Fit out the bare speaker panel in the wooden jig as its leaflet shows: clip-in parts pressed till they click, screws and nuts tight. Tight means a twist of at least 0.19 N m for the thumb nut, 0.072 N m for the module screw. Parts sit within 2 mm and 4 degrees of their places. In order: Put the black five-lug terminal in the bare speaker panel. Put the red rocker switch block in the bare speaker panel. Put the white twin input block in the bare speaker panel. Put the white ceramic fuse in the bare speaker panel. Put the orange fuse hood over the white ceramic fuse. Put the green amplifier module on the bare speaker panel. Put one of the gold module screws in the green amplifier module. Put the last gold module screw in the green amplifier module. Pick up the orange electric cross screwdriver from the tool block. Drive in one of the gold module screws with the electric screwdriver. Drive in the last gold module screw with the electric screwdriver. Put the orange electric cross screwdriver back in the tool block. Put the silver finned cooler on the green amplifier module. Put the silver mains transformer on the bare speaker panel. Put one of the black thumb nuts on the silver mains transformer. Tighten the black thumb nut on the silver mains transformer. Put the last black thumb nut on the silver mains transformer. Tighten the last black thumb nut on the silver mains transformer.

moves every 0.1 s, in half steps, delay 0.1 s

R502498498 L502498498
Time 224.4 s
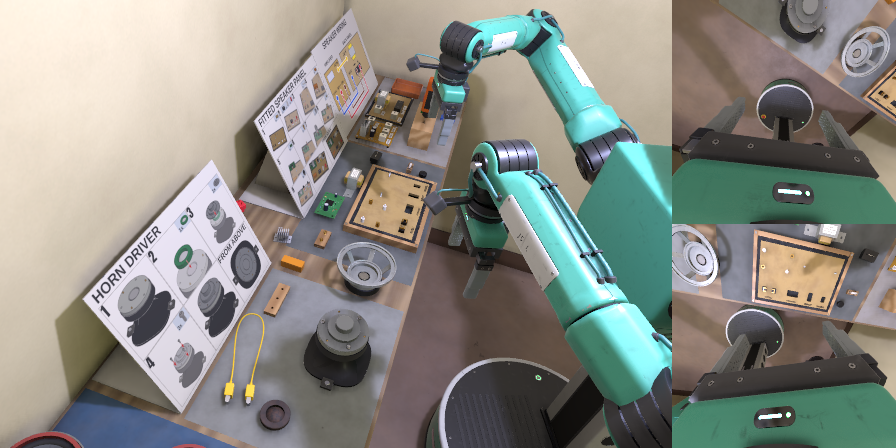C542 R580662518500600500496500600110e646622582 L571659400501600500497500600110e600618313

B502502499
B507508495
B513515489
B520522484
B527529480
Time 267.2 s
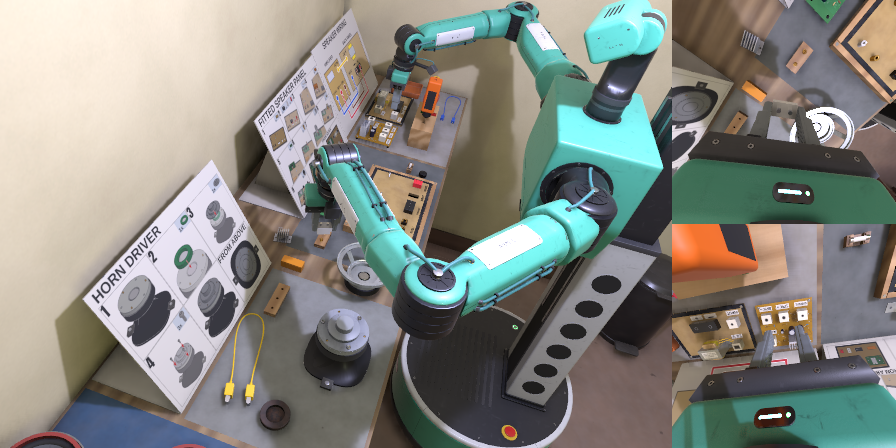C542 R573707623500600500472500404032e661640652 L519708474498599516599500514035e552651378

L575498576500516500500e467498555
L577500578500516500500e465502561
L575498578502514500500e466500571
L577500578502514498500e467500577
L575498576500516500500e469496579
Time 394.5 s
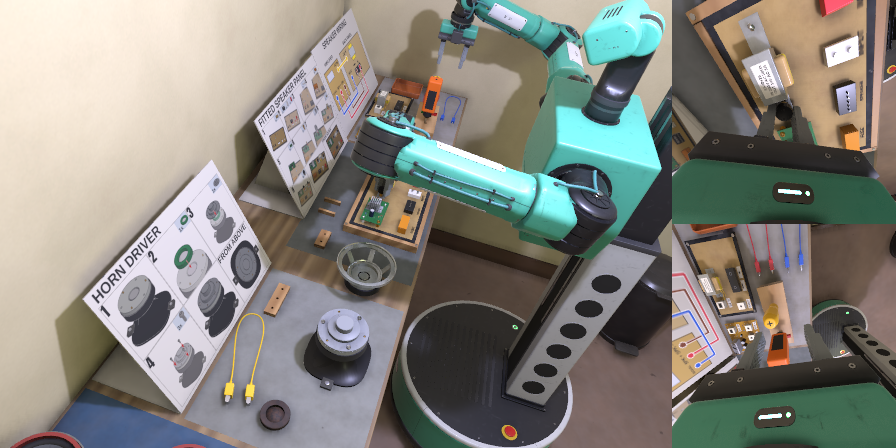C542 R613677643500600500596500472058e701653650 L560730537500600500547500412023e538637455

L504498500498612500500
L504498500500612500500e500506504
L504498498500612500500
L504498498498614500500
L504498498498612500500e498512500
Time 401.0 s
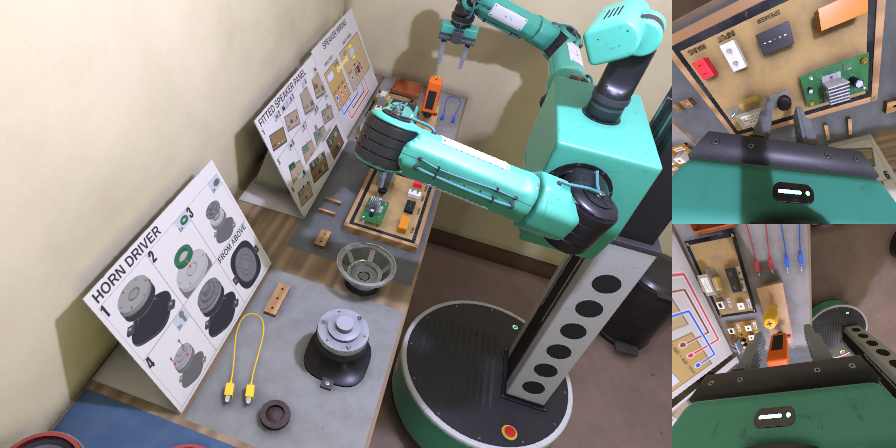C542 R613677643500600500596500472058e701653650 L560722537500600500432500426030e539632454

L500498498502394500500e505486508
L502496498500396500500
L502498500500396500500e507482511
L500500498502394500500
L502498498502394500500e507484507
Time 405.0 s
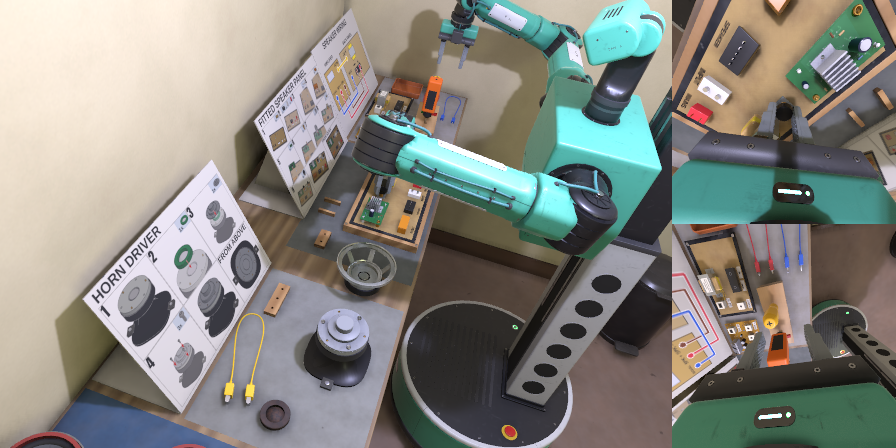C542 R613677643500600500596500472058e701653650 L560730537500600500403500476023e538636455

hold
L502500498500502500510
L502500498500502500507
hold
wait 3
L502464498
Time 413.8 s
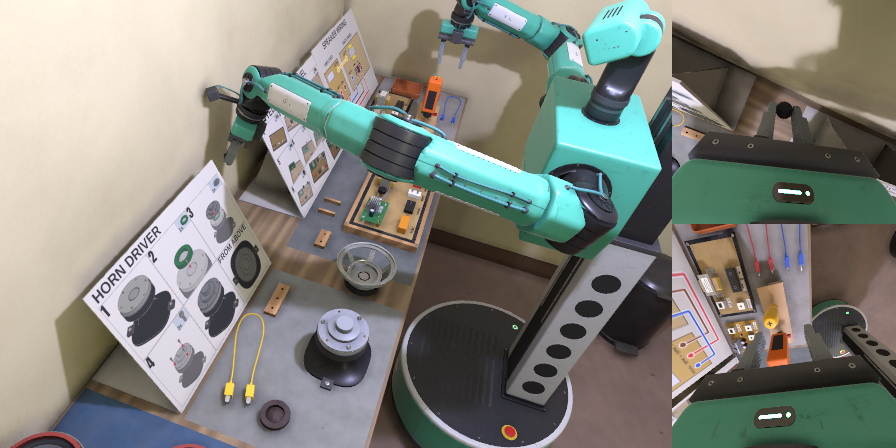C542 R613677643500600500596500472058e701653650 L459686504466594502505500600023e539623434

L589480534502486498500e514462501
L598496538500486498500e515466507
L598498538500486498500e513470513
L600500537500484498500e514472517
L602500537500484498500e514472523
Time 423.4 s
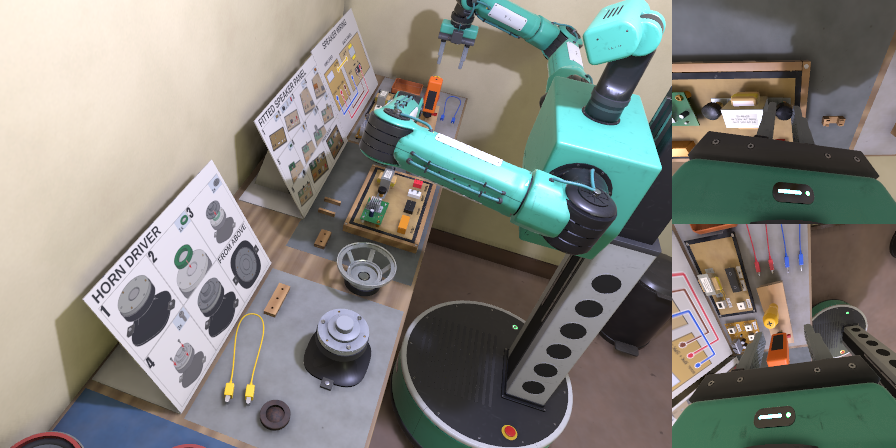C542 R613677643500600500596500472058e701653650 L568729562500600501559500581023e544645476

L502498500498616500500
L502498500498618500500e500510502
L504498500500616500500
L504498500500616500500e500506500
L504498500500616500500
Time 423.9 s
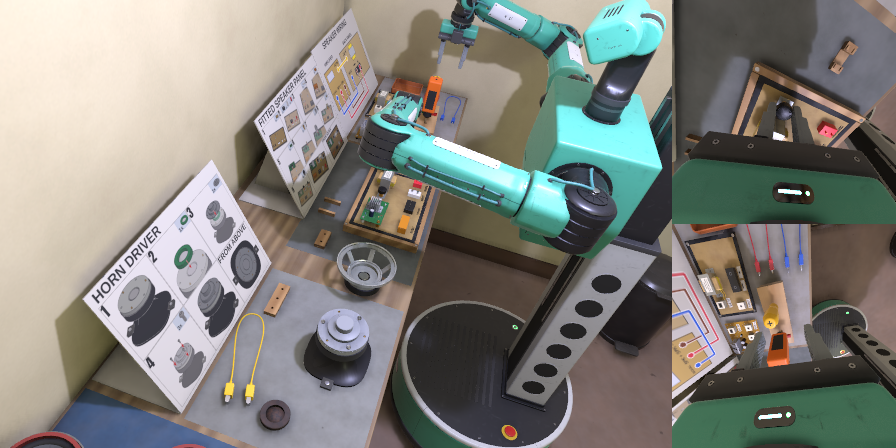C542 R613677643500600500596500472058e701653650 L568729562500600500599500484023e544647476

L504498498500614500500e500504500
L504498498500614500500
L504498498500616502500
L504498498500618502500e500510502
L504498498498616500500
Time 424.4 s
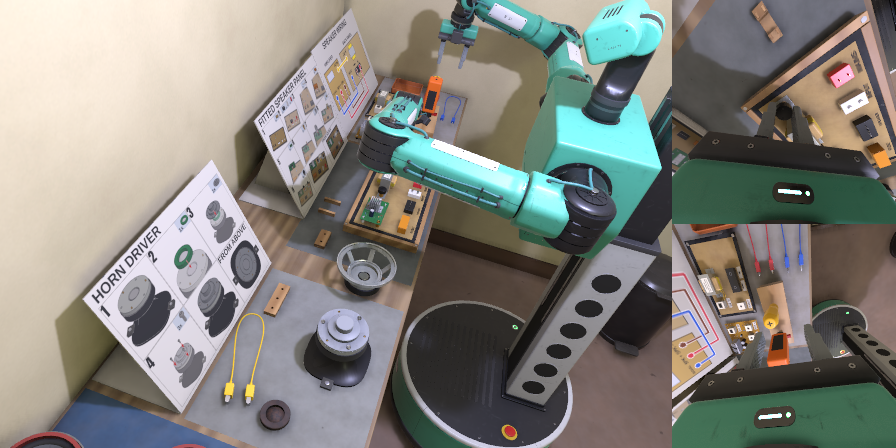C542 R613677643500600500596500472058e701653650 L568729562500600500531500405023e543649475

L504498498498616500500e503504506
L504498498500616500500
L504498498498616500500e500506500
Re498498500 L504498498498616500500
L504498498498614500500e502500504
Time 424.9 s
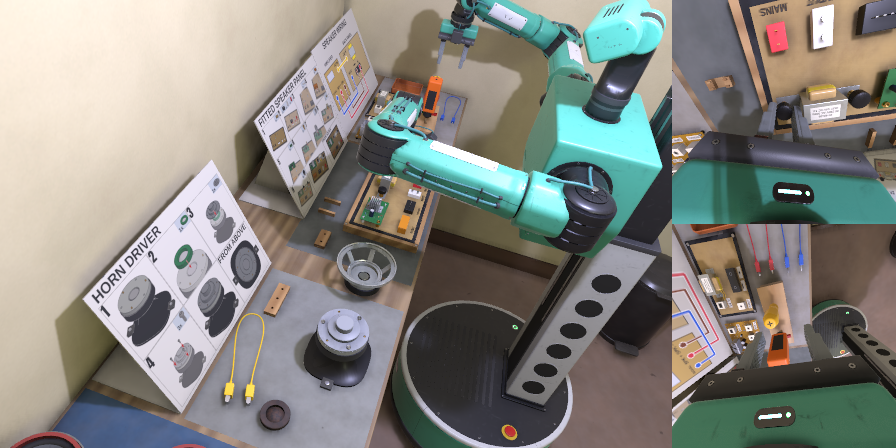C542 R613676643500600500596500472058e701652650 L568729562500600500429500429023e543650475

L502498496498592500500
L502498496498552500500
L502498496500520500510
L502498496500506500507
hold
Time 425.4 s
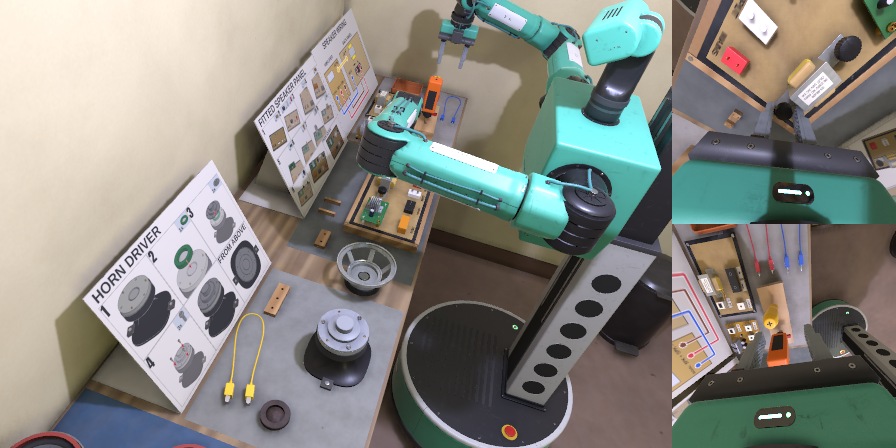C542 R613677643500600500596500472058e700653650 L569729562500600500402501478033e543651475

hold
L502482498500488502500
L502454498500468500500
L502448498500440500500e502470502
L502472498500410500500e502478502
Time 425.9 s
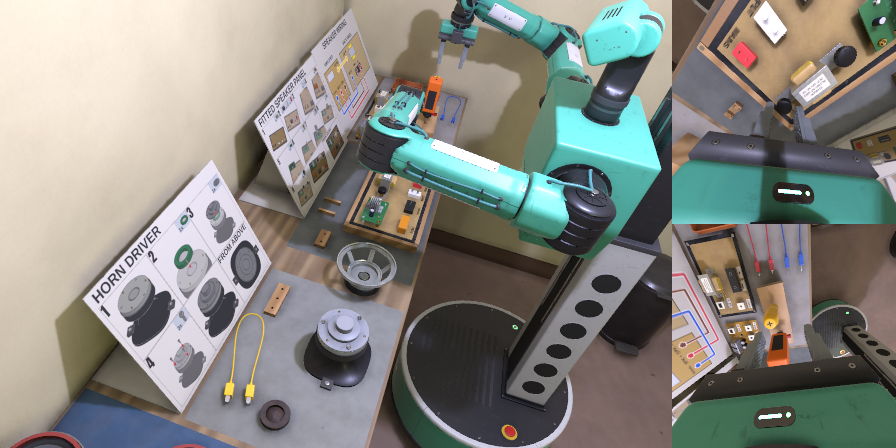C542 R613677643500600500596500472058e700653650 L569722562500600500411500455030e543647474

L502492498500390500500e502490504
L500500498500384500500e502496504
L500498498502384500500
L502498498502384500500e502492504
L502498498500384500500
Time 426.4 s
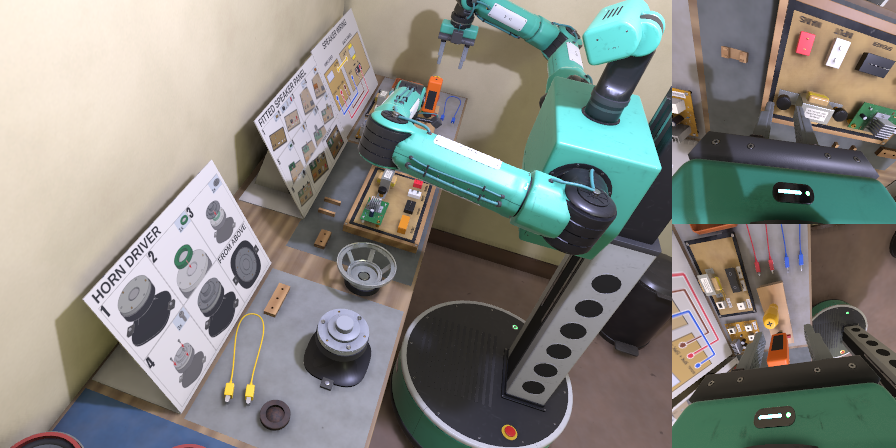C542 R613677643500600500596500472058e700653650 L568721562500600500485500401030e543645474

L502498498500384500500e505488508
L502498498500386500500
L502498498500384500500e505486506
L502498498500384500500
L502498498500386500500
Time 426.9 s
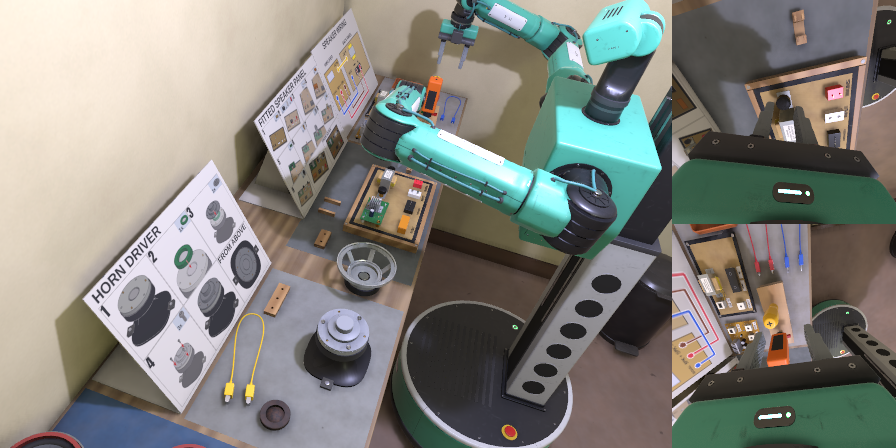C542 R613677643500600500596500472058e700653650 L569721562500600500581500442030e544641475

L500498498502384500500e502490502
L500498498502384502500
L502498498500384500500e507482507
L502498496500386500500
L500496498502384500500
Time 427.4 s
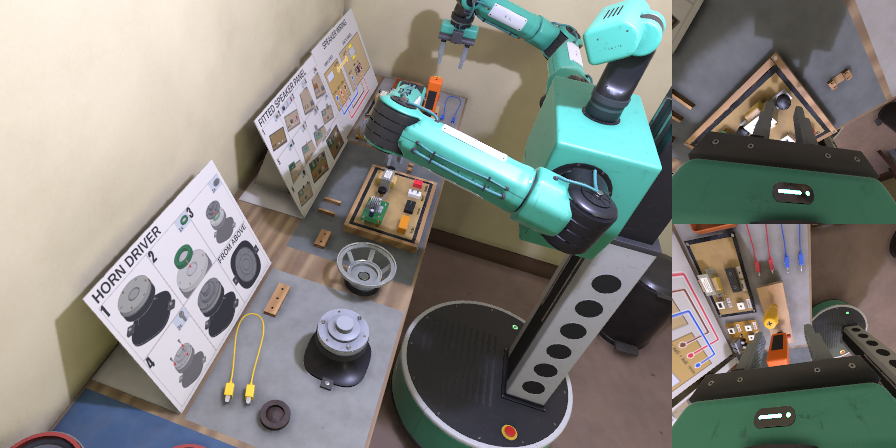C542 R613677643500600500596500472058e701653650 L569721562500600500589500546030e545637476

L502498498502384500500e507484507
L502500496502384500500
L502498498502384500500e509480509
L502498498500384500500
L502498498500384500500
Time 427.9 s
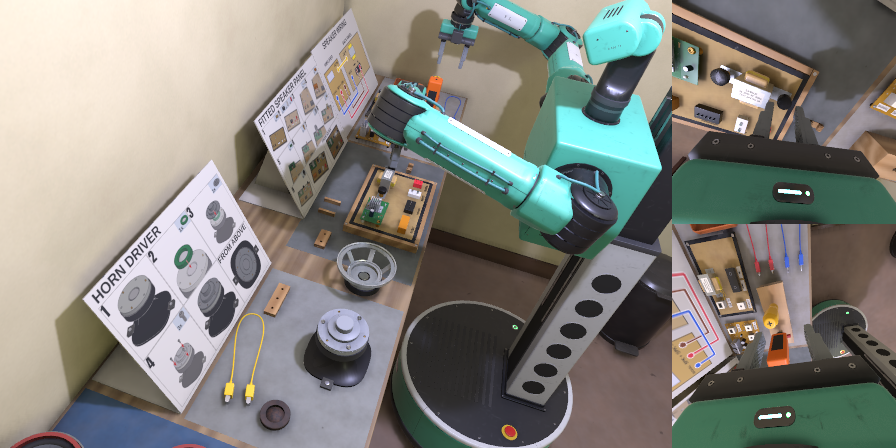C542 R613677643500600500596500472058e700653650 L569721562500600500500500600030e547632477

L502512498502404500500e507492509
L500538498502442500500e505510516
L500544498500470500500
L502528498500482500500
L500508498502490500500
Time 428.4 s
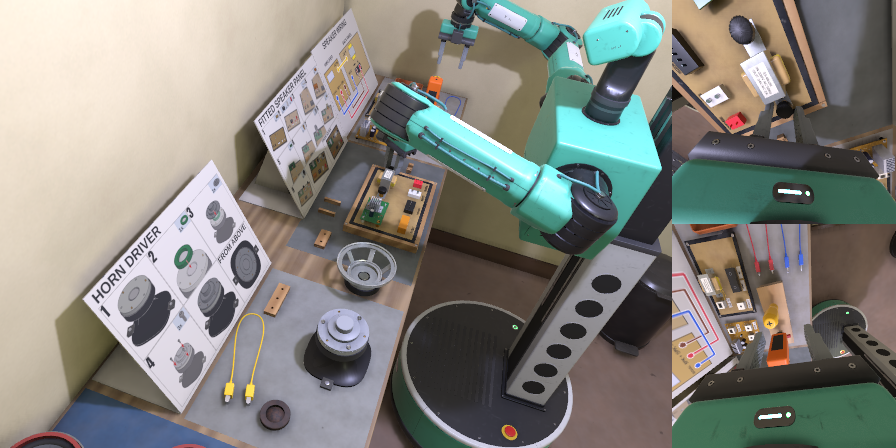C542 R613677643500600500596500472058e700653650 L569728562500600499440501580030e548632480

hold
hold
L502498498
hold
L502498498500500502483
hold
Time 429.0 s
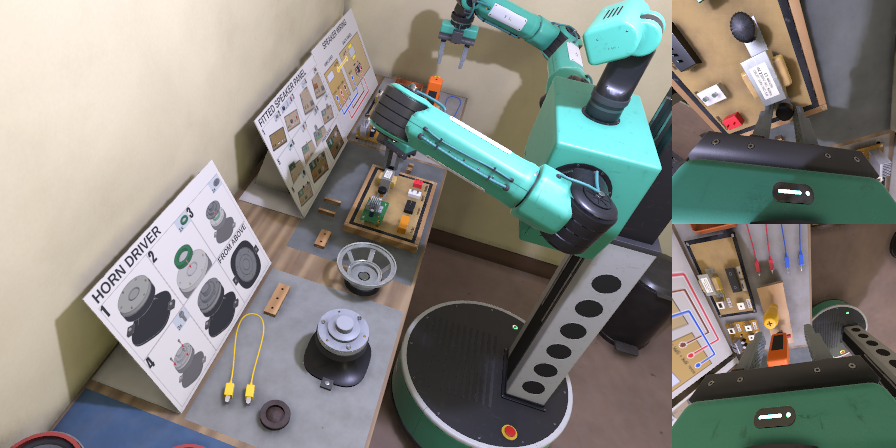C542 R613677643500600500596500472058e700653650 L569729562500600500438500579029e548632480

hold
hold
L502498498500524500500
L502498498500570500500e496516500
L502498498498602500500
L502498498498612500500e494522497
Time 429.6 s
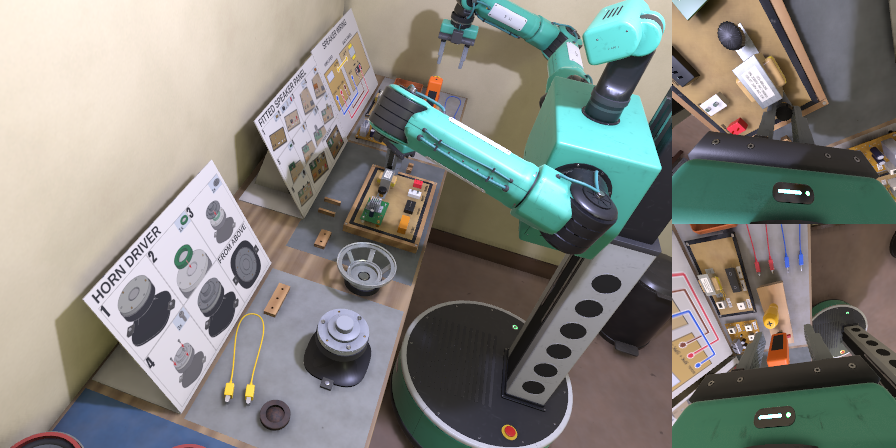C542 R613677643500600500596500472058e700653650 L568729562500600500459500591023e548633480

L502498498498612500500
L502498498498612500500
L502498498498612500500e496520498
L502498498498612500500
L502498498498612500500e498514500
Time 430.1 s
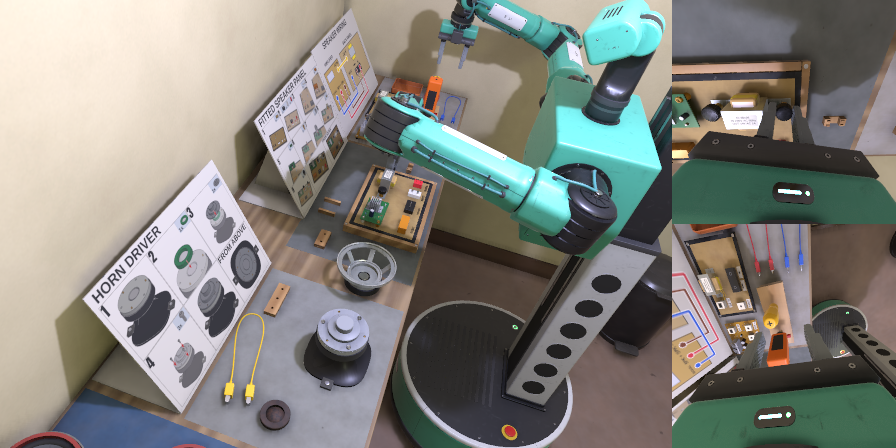C542 R613677643500600500596500472058e700653650 L568729562500600501568500573023e545640478

L502498498498612500500
L502498498498614500500e498516500
L502498498498612502500
L502498498498612502500e500512504
L502498498498612502500
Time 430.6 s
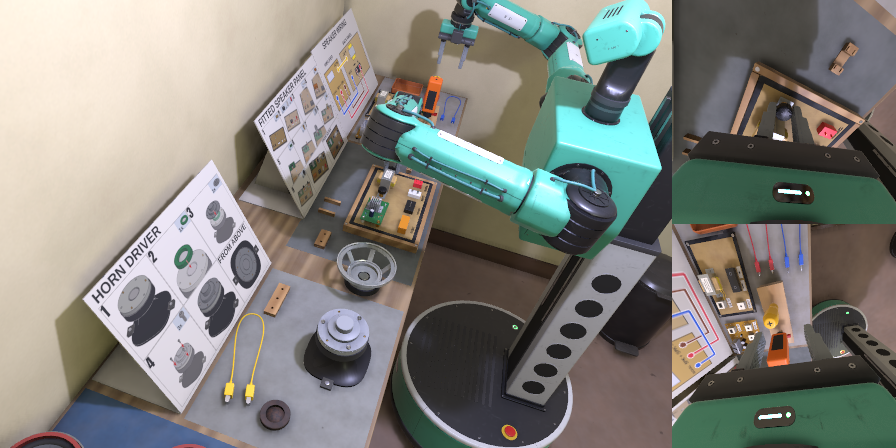C542 R613677643500600500596500472058e701653650 L568729562500600500599500486023e544643477

L502498498500614500500e500510504
L502498498500612500500
L502498498500612500500
L502498498500612500500e500510502
L502498498500614500500
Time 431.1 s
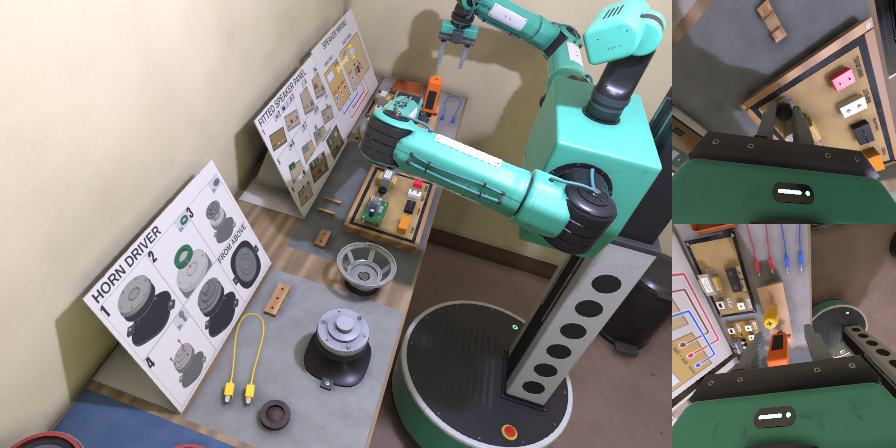C542 R613677643500600500596500472058e701653650 L568729562500600500527500404023e544646476

L502498498498614500500
L502498498498612500500e500510502
L502498498500612500500
L502498498500612500500e500506502
L502498498498612500500
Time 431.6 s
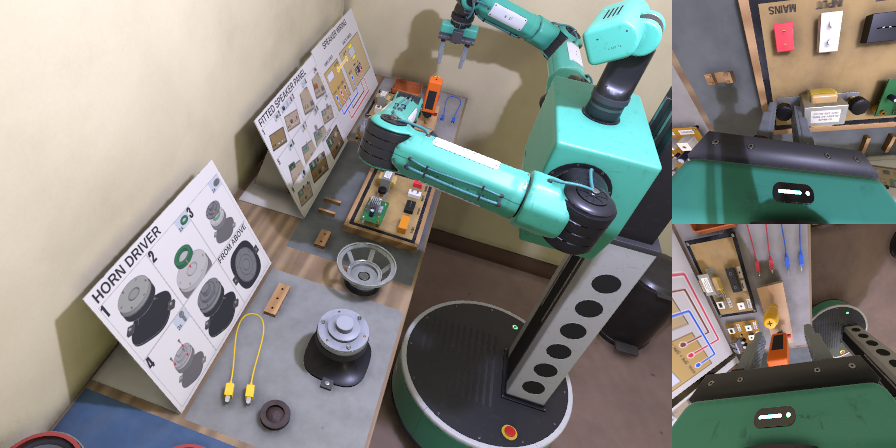C542 R613677643500600500596500472058e701653650 L568729562500600500436500423023e543648476

L502500498498590500500
L502498498500550502500
L502498498500520502510
L502498498500504500507e502494504
L502498498500500500500
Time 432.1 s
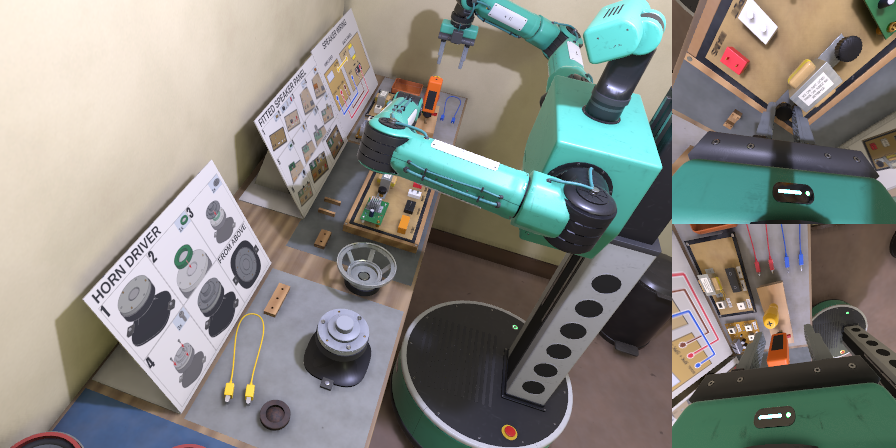C542 R613677643500600500596500472058e701653650 L569729562500600500402500479033e543649475

hold
L502482496500488500500
L502452496500468500500
L500448498500440502500
L502472498500410502500e505478506
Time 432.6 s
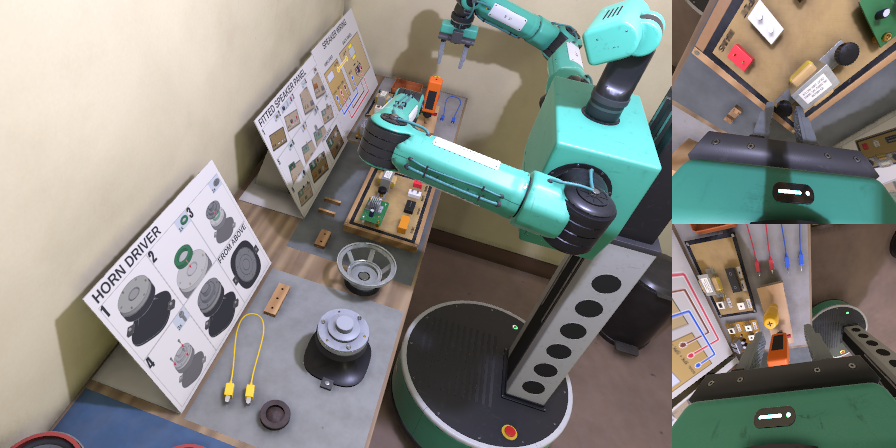C542 R613677643500600500596500472058e700653650 L569724562500600500405500468030e543646475

L502494498502390500500e505484508
L502498498502384500500
L502498498502384500500
L502498498500386500500e505488506
L500498498500386500500
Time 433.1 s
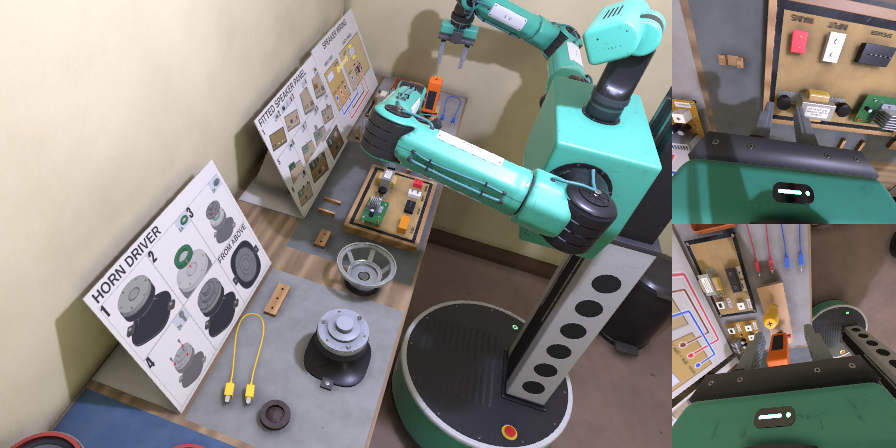C542 R613677643500600500596500472058e700653650 L569721562500600500475500403030e544642475

L502498498500384500500e505488506
L502498498502384500500
L500498498502384500500e505488506
L500498496500382500500
L502498498500384500500e507484507
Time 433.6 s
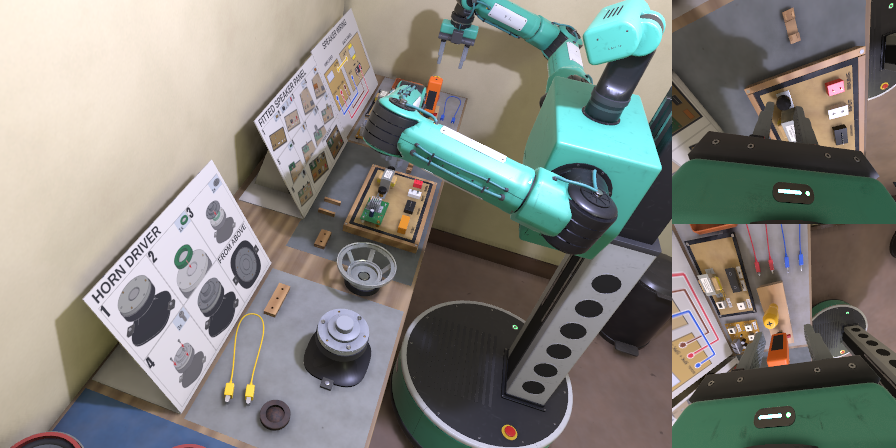C542 R613677643500600500596500472058e700653650 L569721562500600500575500434030e545638476

L502498498502386500500
L502498498502386500500e509478509
L502498498502384500500
L502498498500384500500
L502498498500384500500e511482513
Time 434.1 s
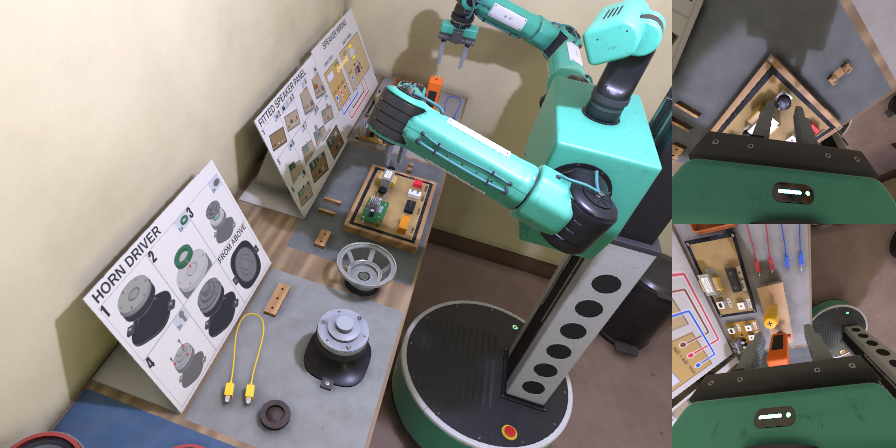C542 R613677643500600500596500472058e700653650 L569721562500600500593500536030e547632478

L500498498502384500500
L502498498502384500500e513474511
L502498496502384500500
L502496498500386500500e515476513
L502498498500384500500
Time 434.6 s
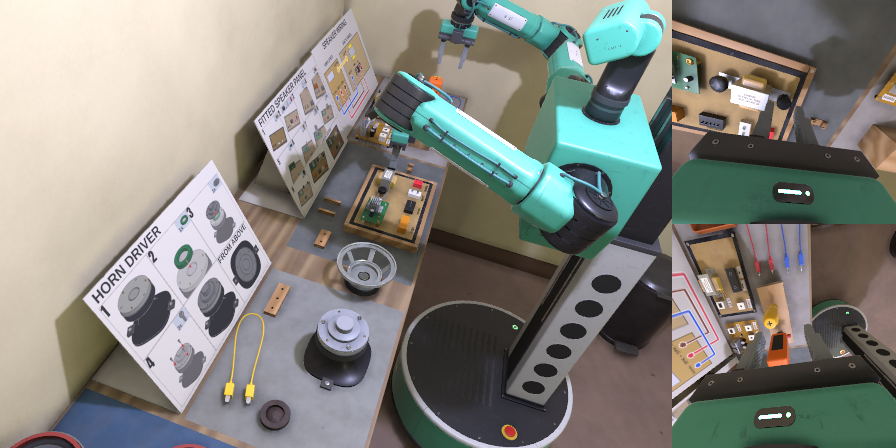C542 R613677643500600500596500472058e700653650 L569721562500600500510500599030e550625480

L500512498502404500500e514486517
L500538498502442500500
L502544498500470500500
L502528498500482500500
L500510498502490500500
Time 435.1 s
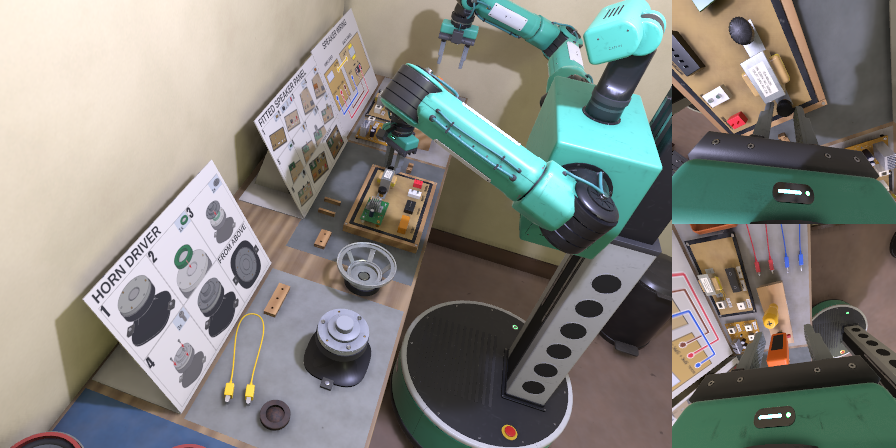C542 R613677643500600500596500472058e701653650 L569728562500600499441501580030e552624484

hold
hold
L502496498500500502500
hold
L502498498
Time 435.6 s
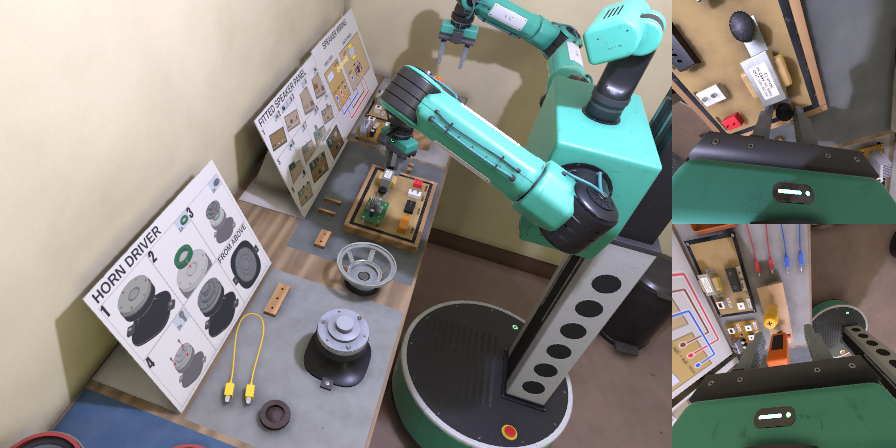C542 R613677643500600500596500472058e701653650 L569729562500600500438500578030e552624484

L502498498500500500483
hold
hold
hold
L502498498500526500500
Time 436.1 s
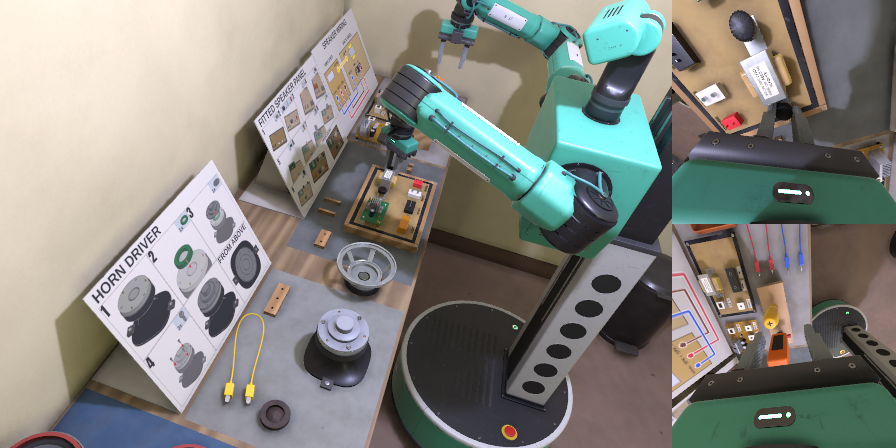C542 R613677643500600500596500472058e701653650 L569729562500600500438500578023e553624484

L502498498500572500500e490522495
L502498498498602500500
L502498498498610500500e487528491
L502498498498612498500
L502498498498614498500e487532491
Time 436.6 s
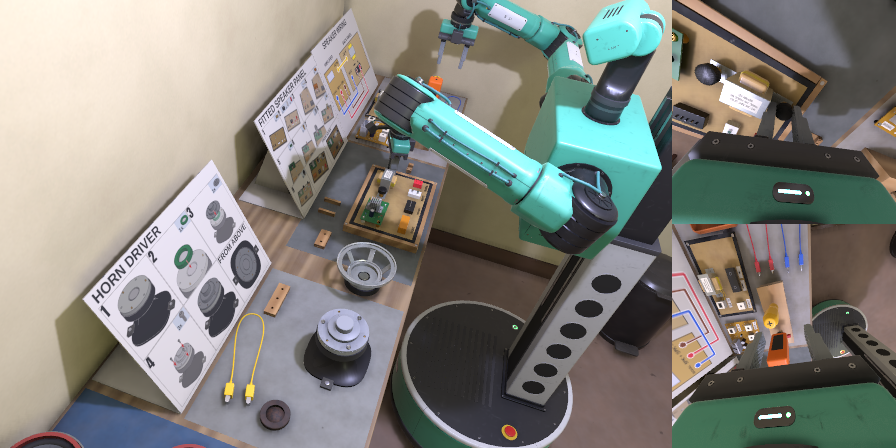C542 R613677643500600500596500472058e701653650 L569729562500600500510500599023e550629482

L502498498498614500500
L502498498498612500500e492526495
L502498498498612500500e494520497
L502498498498612500500
L502498500498612500500e496520498
